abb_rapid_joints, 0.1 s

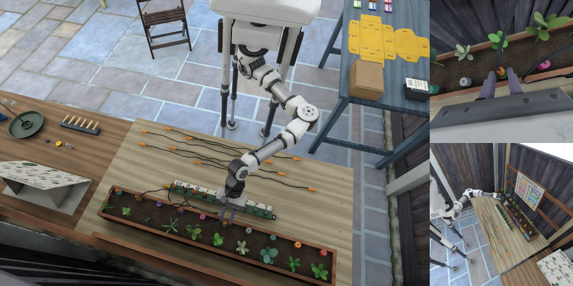R joints -55 89 91 95 -60 -59 -47, 917 69 153, 65 -1 -76, -2 -100 0, 25. Torso joints 654. Base. Camera 1146 114 1151, -48 -16 -86, -29 96 -2
MoveAbsJ [-55.4,89.0,90.7,95.5,-60.4,-59.0,-47.4], vmax, fine, tool0;
g_MoveTo 25.5;
Set_torso [653.9];
Set_base [0.0,0.0,0.0];

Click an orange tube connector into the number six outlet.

MoveAbsJ [-58.8,89.0,89.8,101.1,-60.5,-61.3,-49.7], vmax, fine, tool0;
Set_base [0.1,0.1,0.0];
